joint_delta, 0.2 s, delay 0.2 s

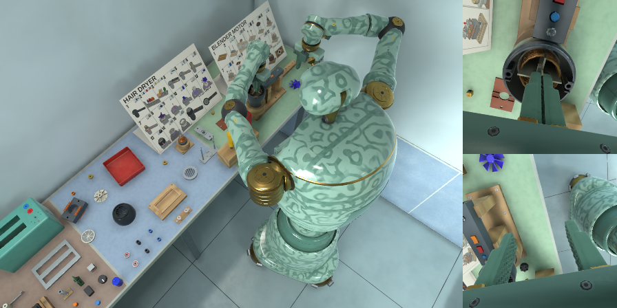R joints 117 65 -95 124 -117 117 -78, 399 -283 1046, 0 0 -100, -99 -14 0, 58. L joints 89 -17 -75 49 112 -121 24, 516 -119 955, 0 0 -100, -99 -16 0, 1. Torso joints 297. Base. Camera -185 541 2029, 41 -29 -86, -63 -77 -4

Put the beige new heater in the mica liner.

L458498488489442548464499 B500500500
